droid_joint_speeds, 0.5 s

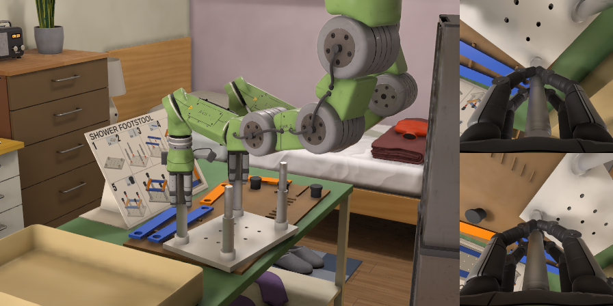R joints 19 -23 59 72 128 138 0, 431 -315 135, 1 0 -100, -32 95 0, 0, tips 19 -5 144, 18 6 145, -18 6 145, -18 -5 145. L joints -33 19 44 34 41 -120 -1, 525 -92 138, 0 0 -100, -27 96 0, 0, tips 20 4 145, 18 -6 146, -18 -5 145, -18 6 145. Torso joints 828. Base. Camera 7 1398 741, 24 -93 -29, -97 -26 1

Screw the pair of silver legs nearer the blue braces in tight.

[0.00, 0.10, -0.20, 0.16, -0.08, 0.12, 0.99, 1.00, 0.000, 0.000, 0.000, 0.000, 0.000, 0.000, 0.000, 0.000, 0.000, 0.000, 0.000, 0.000, 0.00, 0.01, -0.10, 0.13, 0.02, -0.04, -1.07, 1.00, 0.000, 0.000, 0.000, 0.000, 0.000, 0.000, 0.000, 0.000, 0.000, 0.000, 0.000, 0.000, 0.000, 0.000, 0.000, 0.000]
